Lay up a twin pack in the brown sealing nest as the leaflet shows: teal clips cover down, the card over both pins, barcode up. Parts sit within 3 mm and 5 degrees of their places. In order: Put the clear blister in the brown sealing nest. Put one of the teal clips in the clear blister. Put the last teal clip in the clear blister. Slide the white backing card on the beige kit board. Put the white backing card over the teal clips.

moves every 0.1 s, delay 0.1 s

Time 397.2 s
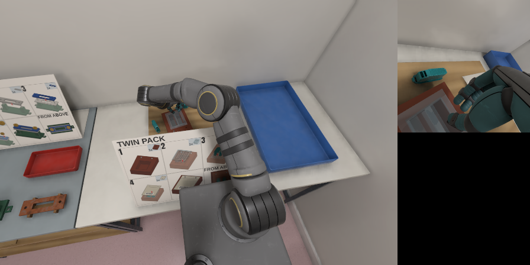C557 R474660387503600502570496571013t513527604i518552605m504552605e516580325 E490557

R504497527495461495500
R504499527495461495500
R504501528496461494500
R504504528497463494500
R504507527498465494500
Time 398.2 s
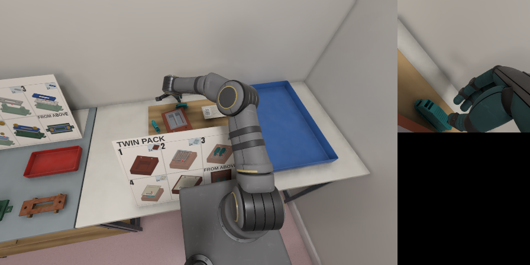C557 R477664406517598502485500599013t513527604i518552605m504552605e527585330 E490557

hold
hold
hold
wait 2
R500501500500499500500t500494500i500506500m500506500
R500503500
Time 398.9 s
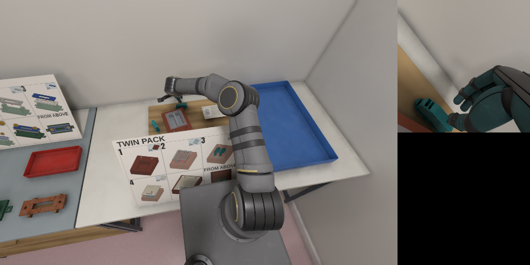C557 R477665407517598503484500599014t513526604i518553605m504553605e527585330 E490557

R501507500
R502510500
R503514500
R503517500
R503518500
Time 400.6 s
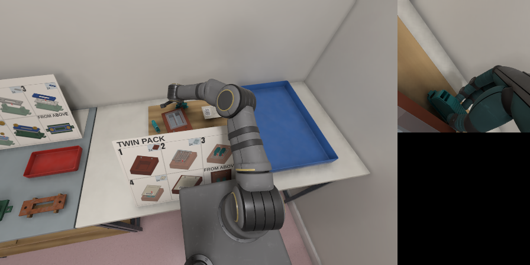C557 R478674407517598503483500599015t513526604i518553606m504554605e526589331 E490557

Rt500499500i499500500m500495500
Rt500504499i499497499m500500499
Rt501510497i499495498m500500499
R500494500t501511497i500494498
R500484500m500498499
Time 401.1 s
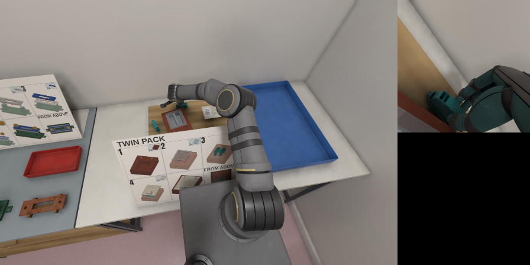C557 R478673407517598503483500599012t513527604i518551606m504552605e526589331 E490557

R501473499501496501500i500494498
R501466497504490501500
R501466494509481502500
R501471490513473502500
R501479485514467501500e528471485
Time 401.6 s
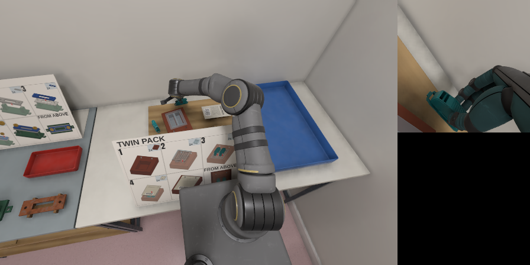C557 R478662406515598511471493595012t513527604i518551606m504552605e532578327 E490557

R502487481514463500500e533480487
R502492479513461499500e540492492
R501495478512461498500e544502495
R501497479511460497500
R501498480509460496500
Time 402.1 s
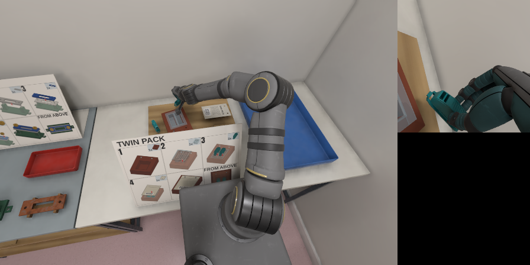C557 R478657399503593535427478565012t513527604i518551606m504552605e547574324 E490557

R501499481507460495500
R501499481504460495500
R501500481501460494500
R501501481499459494500
R501502482496460495500
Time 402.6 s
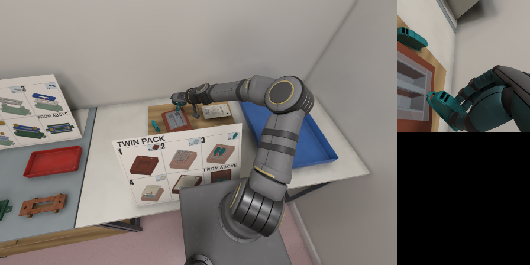C557 R478657391488591540403481512012t513527604i518551606m504552605e554576323 E490557

R501504482494462495500
R501506484492468496500
R501509488492474497500
R500509492494483498500
R500506496496490499500
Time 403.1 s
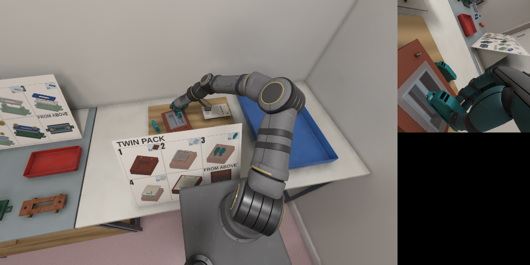C557 R478659383478595524407486467012t513527604i518551606m504552605e551582327 E490557

hold
hold
hold
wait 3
R499500501
hold
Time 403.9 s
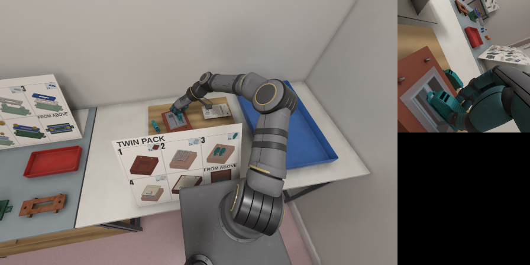C557 R477660382477595520409486462012t513527604i518551606m504552605e550583328 E490557

hold
R500499500
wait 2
R501503499500501500500
R501507499499501500500
R501510498
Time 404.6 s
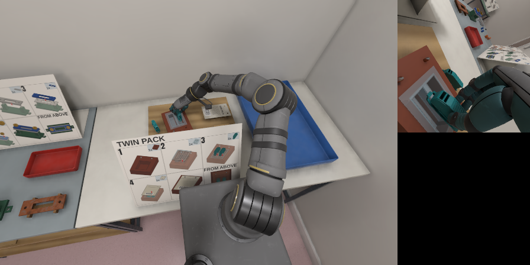C557 R477661382477595520408486463012t513527604i518551606m504552605e550583328 E490557

R501511499
R503508498
R504505498
R503503499499500497500
R500503500498500494500
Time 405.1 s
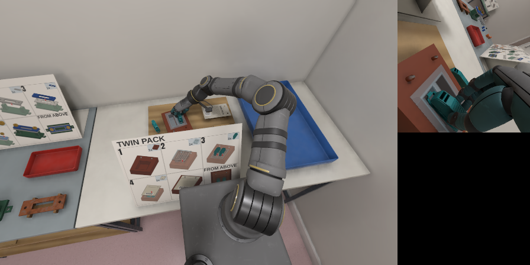C557 R478664382478596519408486463012t513527604i518551606m504552605e550585329 E490557

R498504501497500491500
R496505501497500490500
R496507501498500490500
R496508501498500490500
R497506501
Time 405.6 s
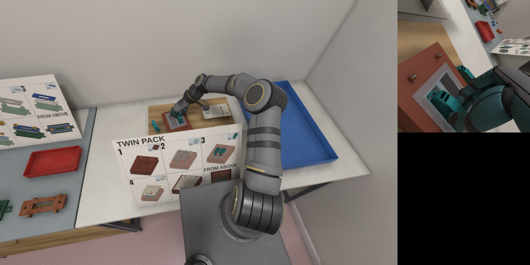C557 R477667382490598516407497463012t513527604i518551606m504552605e542584330 E490557

hold
hold
hold
R500500500t500506499i500495499
Rt500502500i500498500m500499500
Rt500499500i500501500m500501500
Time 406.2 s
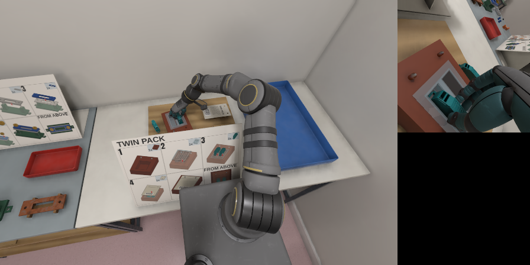C557 R477668382494599515407499463012t513527605i518551606m504552605e540584330 E490557

Ri500502500m500502500
R501499500t500499500i500503500m500503500
R500497500t500498500i500503500m500503500
R500490500t500495500i500507500m500504500
R497482498i500505500
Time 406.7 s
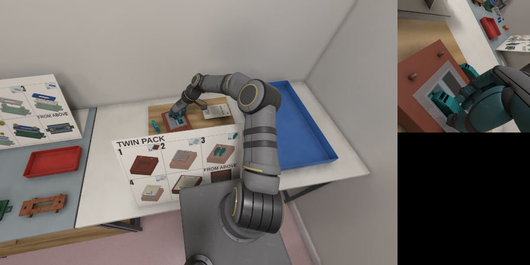C557 R477668382494599515407499463018t512524605i518554606m504556605e540583330 E490557

R486476492503497501500
R473475485506495502500
R459481479509491504500i499500500
R452490475511489505500
R449501475511488506500
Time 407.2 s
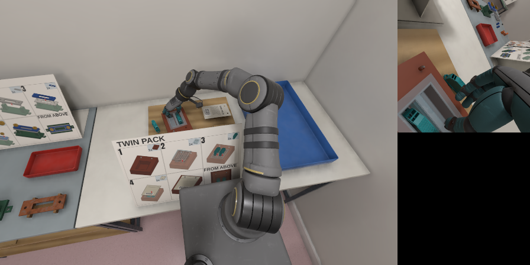C557 R467659378490597521409500458025t512521605i518559606m504558605e538578327 E490557

R452508479511489506500
R462515487508492505500
R473518494505495504500
R486515499
R495508500501499501500
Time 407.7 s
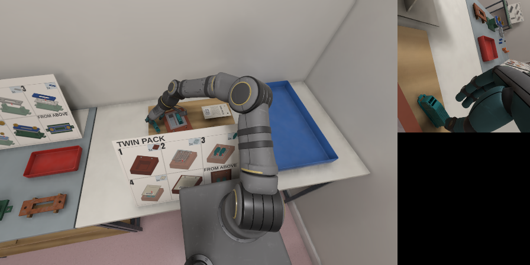C557 R450664371480593531416500446025t512520605i517559606m504558605e532582329 E490557

hold
R501500500
hold
hold
R499505501
R498510502
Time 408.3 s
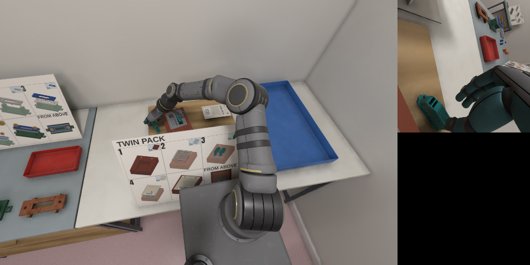C557 R449665372480593531416500446025t512520605i517559606m504558605e532583330 E490557

R496516504
R496518506
R497517507
R498515505
R499509503
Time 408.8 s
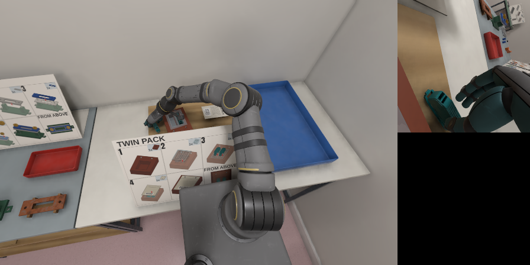C557 R448672374480593531416500446025t512520605i517559606m504558605e530589332 E490557

hold
hold
hold
Rt500504500i500495500m500498501
Rt500506500i500493500m500496501
Ri500493500m500495500
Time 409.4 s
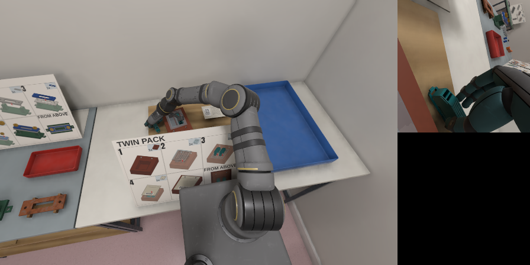C557 R447673374480593531416500446020t512523605i517555606m504557606e529590332 E490557

Rt500505500i500493500m500494500
Rt500505500i500493500m500494500
Rt500500499i500498499m500494500
Rt500503499i500495498m500499499
Rt501509497i500493497m500499498
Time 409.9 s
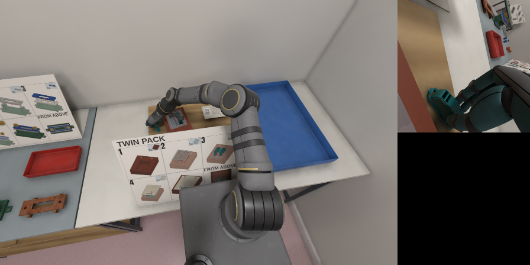C557 R447673374480593531416500446013t512524605i517550606m504550606e529590332 E490557

R500499500t501513497i500492498
R500491500i500493498m500498499
R501482500500501500500t501511497m500497499e499486495
R503468501500501501500t502510497
R507460502500503502500
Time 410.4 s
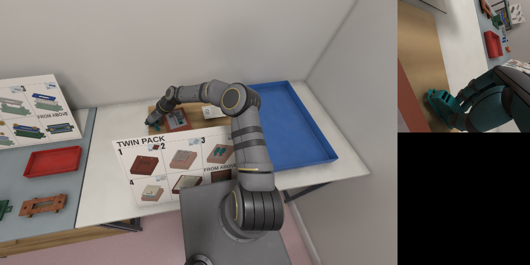C557 R448669374480593531416500446012t512526605i518550606m504552605e529586331 E490557

R521460505501506506500
R537468508501509509500
R550482511502511511500
R552493512502511511500
R543505510501509509500
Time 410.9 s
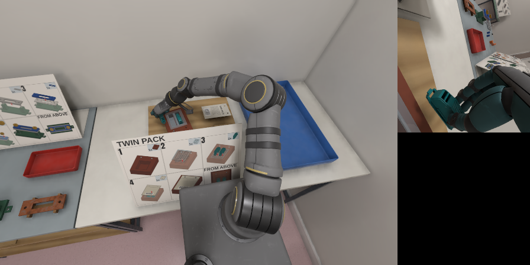C557 R461657377473589536410491457012t512526605i518550606m504551605e546579327 E490557

R532512507501507506500
R518512504
hold
hold
R501500500
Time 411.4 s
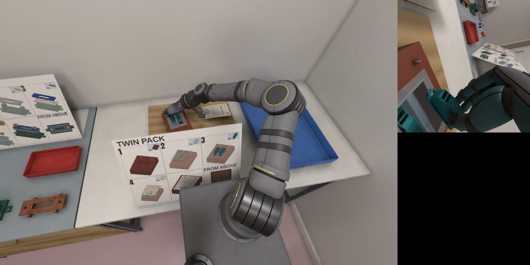C557 R469660379471587539408486462012t512526605i518550606m504551605e555582326 E490557

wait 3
R500503499498501500500
R500506498497502500500
R500510498
R500510499498501500500
R502508499
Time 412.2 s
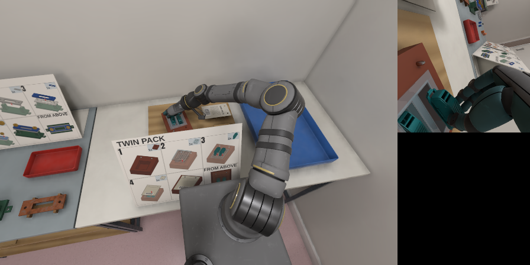C557 R469663379472589537408485464012t512526605i518550606m504551605e554584327 E490557

R504505498499500499500
R503503498499500497500
R501503499498500494500
R498504501498500491500
R496505501497500490500i499491497
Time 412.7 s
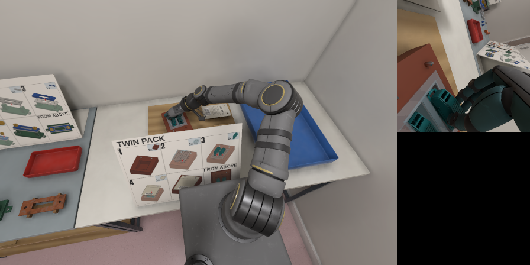C557 R470665378476591535407490465012t513526605i518550606m504551605e551582327 E490557

R496505502498500490500
R496506501498500491500
R497504501499500493500
hold
hold
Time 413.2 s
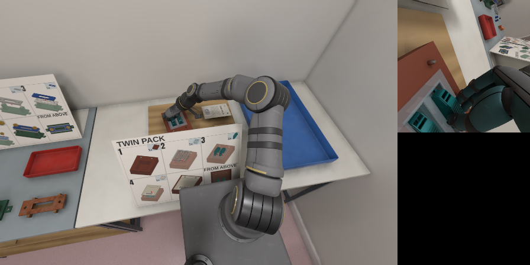C557 R469667379487594532406500465012t513526605i518550606m504551605e543579328 E490557

hold
Rt501507498i499494498m500498499
R501500501t500502500i500498500m500499500
Rt500499500i500501500m500501500
R501499500t500499500i500501500m500502500
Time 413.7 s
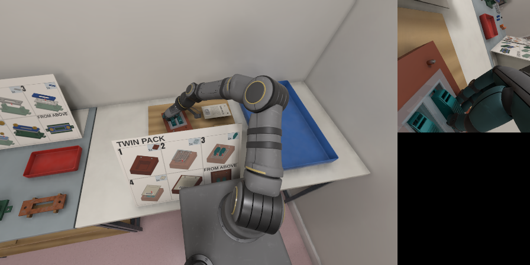C557 R469668379488594533406500465013t512525605i518551606m504552605e543579328 E490557

Rt500499500i500502500m500502500
R500497500t500498500i500503500m500503500
R502489501t500495500i500507500m500506500
R506481504t500490500i500512499m500511500
R519476511499501500500t500486500i500515499m500515500
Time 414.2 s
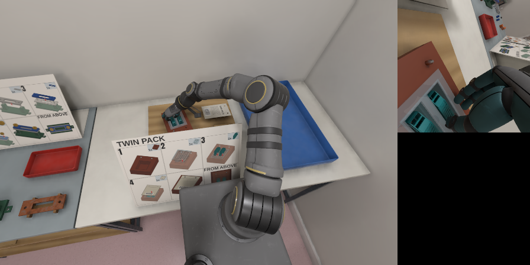C557 R469665379488594533406500465025t512520605i518558606m504558605e543578327 E490557

R533477519499503500500t500483500i500517499m500517500
R546483528498505500500t500482500i500518500m500518500
R554491532498506501500t501484500i500516500m500515500
R557496534498507501500
R559499535498507500500
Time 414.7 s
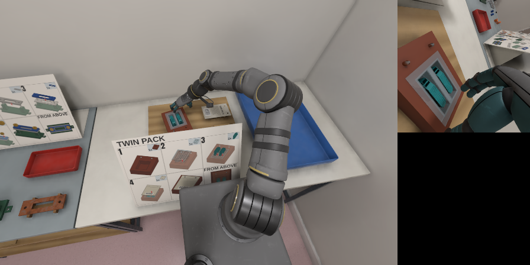C557 R487658389489594531404498471074t513496605i518583606m504582606e550577325 E490557

R559500535498508500500
R559500535498508500500
R559502535498508500500
R557505535498508500500
R550515535499507500500
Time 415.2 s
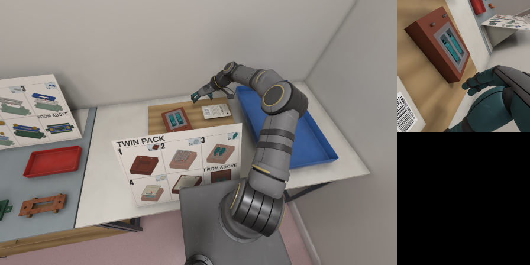C557 R511659404492595529402497481076t513495605i518584606m504583606e556585327 E490557

R541524532499506500500
R525531525500504500500
R511531517500503500500
R502522509
hold
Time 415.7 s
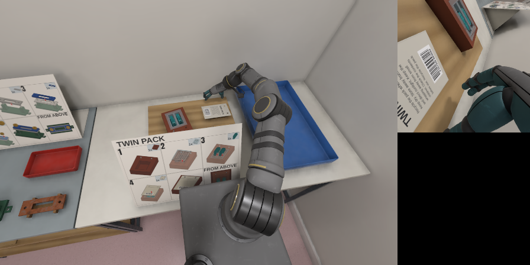C557 R521670413493596529401497487076t513495605i518584606m504583606e553601332 E490557

hold
hold
hold
R500508499
R500517498499500499500
R500521498
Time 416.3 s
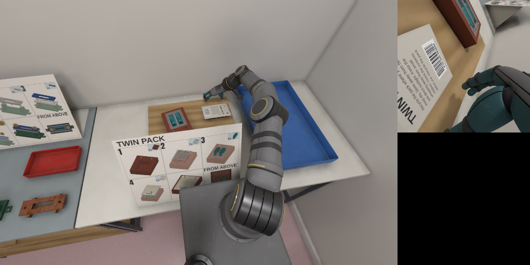C557 R521673414494596529401497488076t513495605i518584606m504583606e553603332 E490557

R500518497
R502511491
R504505483
R506501476501501500500
R506500472
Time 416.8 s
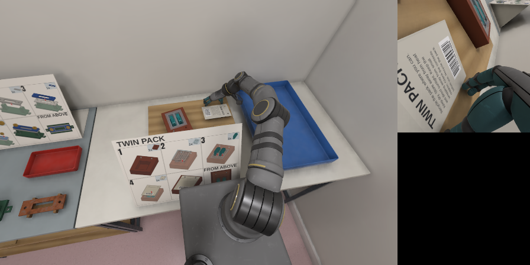C557 R522678409494596528401498488076t512495605i518584606m504583606e557601331 E490557

R506500471500501500500t500505501i500497501m500499500
R506500471t500508502i500495501m500497500
R505500474
R505498478i500496501e511483489
R503490485e505482491
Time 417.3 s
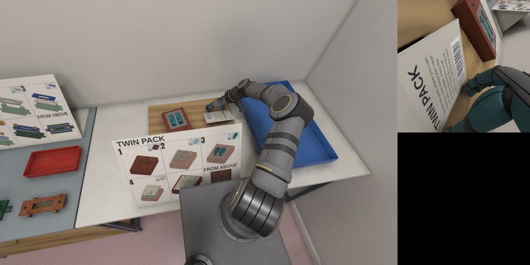C557 R524677398495596529401498489067t511500606i517580606m504581605e565591325 E490557

R502481493499502500500t502503500
R500479497497508500500
R500484497494515500500i500499500
R499490495492522499500t500491498i500505498m500503500
R499493493491527498500
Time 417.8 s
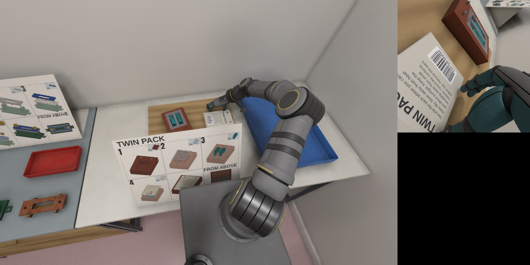C557 R525671395499597524400498503065t512502606i517579607m504581606e564583322 E490557

R499495493492530498500
R499496493493531498500
R500497493494531498500
R500497494494532497500
R500498494496532497500
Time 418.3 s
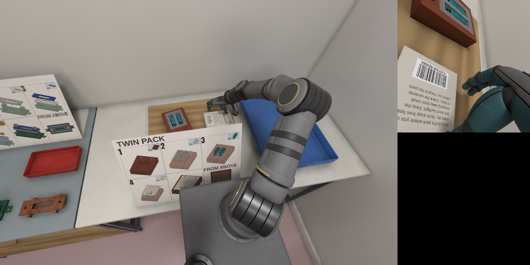C557 R525670392510599512411504545076t512495604i517583605m504583606e559572319 E490557

R499498494497532497500
R499499493499532498500
R500499492500532498500
R500499492502532498500
R500499491503532499500
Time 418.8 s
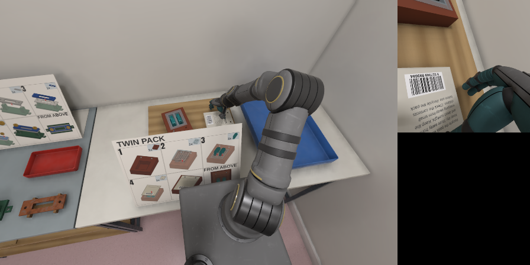C557 R525670389516599503441507580076t512495604i517584605m504583606e547564316 E490557

R500499491504532500500
R501500491505531501500
R501500491505527501500
R501501491505521501500
R501500493504513500500
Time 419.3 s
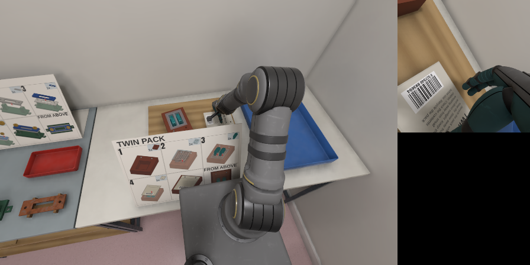C557 R525670385516599503478501598076t512495604i517584605m504583606e536560313 E490557

hold
hold
hold
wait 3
Rt500497499i500505498m500502499
Rt500488496i500510496m500508497
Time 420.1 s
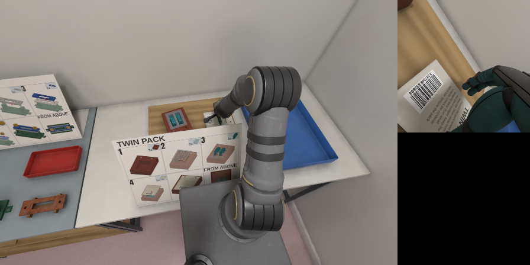C557 R525670384517598504484499599077t512494604i517584605m504584605e535559313 E490557

Rt500481491i500521489m500518492
Rt499479488i500522487m500519490
Rt500485489m500518489
Rt501491492
Ri500503497m500507495
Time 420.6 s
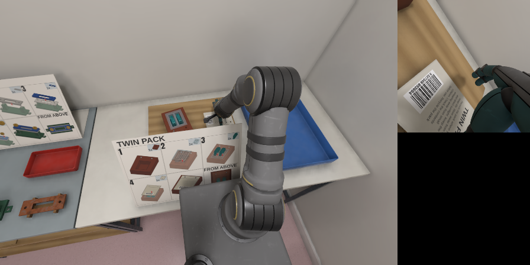C557 R525670384517598504484499599080t512471591i517609591m503607593e535559313 E490557

Rt501498498
R500501501t500502502i500496504m500498503
R500506501t500504504i500495504m500496504
R500512502i500494504m500495504
R501517502t500503502i500493504m500494504
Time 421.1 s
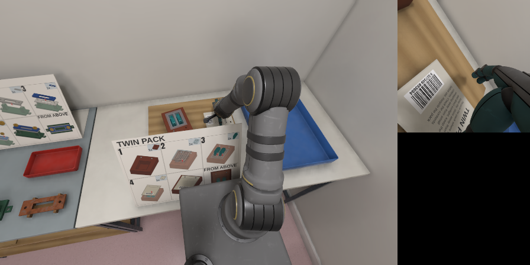C557 R525671384517598504484499599080t513472593i517605594m503606595e536561314 E490557

R502519502t500502502m500495504e512513513
R503518501t500502502
R503515501t500503501
R502509501t500503502m500499500
Rt500501500m500498500
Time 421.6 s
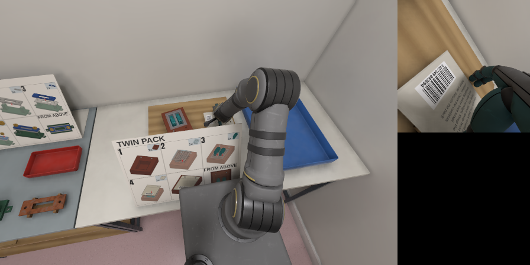C557 R526678385517598504484499599080t513476595i517600597m503602599e539565318 E490557

Rt500499499i500501500m500499500
R500500500t500499499i500502499
Rt500502501i500499501m500499501
Rt500501501i500501500m500501500
Rt500502501i500497501m500499500
Ri501500500m500501499
R501500500
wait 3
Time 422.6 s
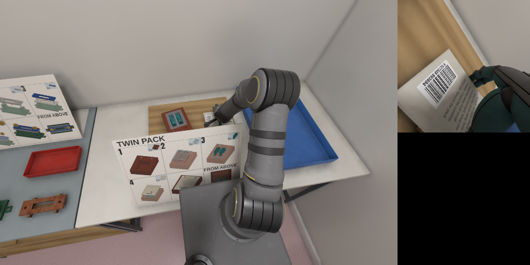C557 R526678385517598504484499599080t513478597i518601597m503601598e540566319 E490557

Rt499501502i500498502m500498502
Rt499504503i500492505m500492505
Ri500494504m500496504
Rt500504502i500494504m500495503
Rt500502501i500499501m500500499
Rt501503501i499496502m500498500
